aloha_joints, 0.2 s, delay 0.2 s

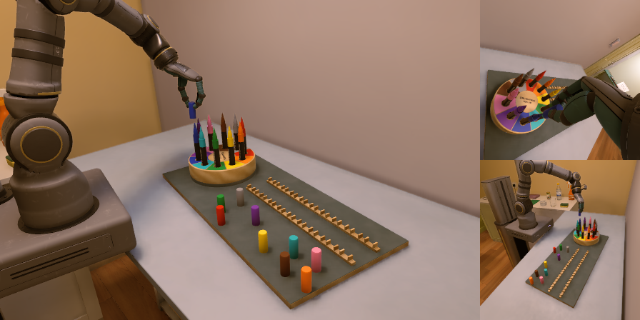R joints -4 12 37 106 133 -72 -71, 434 155 222, 0 0 -100, 64 -77 0, 10, tips 14 26 104, 18 47 106, 3 50 105. Torso joints 552. Base. Camera 63 -745 474, 44 80 -40, 86 -51 -7
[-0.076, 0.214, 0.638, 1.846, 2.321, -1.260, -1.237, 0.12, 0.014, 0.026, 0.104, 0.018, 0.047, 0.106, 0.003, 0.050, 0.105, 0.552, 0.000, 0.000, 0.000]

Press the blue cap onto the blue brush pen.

[-0.084, 0.240, 0.633, 1.865, 2.297, -1.237, -1.202, 0.00, 0.014, 0.034, 0.102, 0.017, 0.042, 0.104, 0.003, 0.047, 0.104, 0.552, 0.000, 0.000, 0.000]
